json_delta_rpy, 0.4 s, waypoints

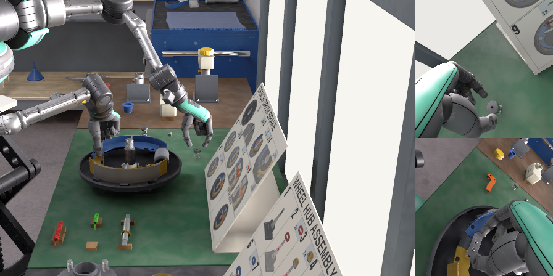R 406 66 103, 1 -1 -100, -49 87 -1, 19, tips 15 23 124, 15 71 125, 7 44 74, -10 40 66, -22 39 60. L 561 333 49, -1 -1 -100, -88 -48 2, 16, tips 15 -25 124, 15 -69 125, 6 -43 74, -10 -40 66, -22 -39 60. Base. Camera 1338 -1214 800, -40 83 -39, 90 44 2

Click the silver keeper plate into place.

{"right": {"position": {"x": 0.9, "y": 0.0, "z": -15.4}, "rotation": {"roll": 0.0, "pitch": -0.1, "yaw": 0.0}, "grip": 0.03, "thumb": {"thumb_x": 1.1, "thumb_y": 10.9, "thumb_z": -2.1}, "index": {"index_x": 1.1, "index_y": -10.7, "index_z": -2.2}, "middle": {"middle_x": -0.5, "middle_y": -0.1, "middle_z": -3.0}, "ring": {"ring_x": 0.0, "ring_y": 0.2, "ring_z": -3.4}, "little": {"little_x": 0.6, "little_y": 0.3, "little_z": -3.0}}, "left": {"position": {"x": 0.2, "y": 0.3, "z": -0.3}, "rotation": {"roll": 0.1, "pitch": 0.1, "yaw": -0.3}, "thumb": {"thumb_x": 0.1, "thumb_y": 0.7, "thumb_z": 0.4}, "index": {"index_x": -0.1, "index_y": 0.1, "index_z": 0.3}, "middle": {"middle_x": 0.0, "middle_y": 0.0, "middle_z": 0.1}, "ring": {"ring_x": -0.1, "ring_y": 0.0, "ring_z": -0.7}, "little": {"little_x": 0.5, "little_y": 0.6, "little_z": -0.6}}, "base": {"forward": 0.0, "left": 0.1, "turn_left": 0.0}}
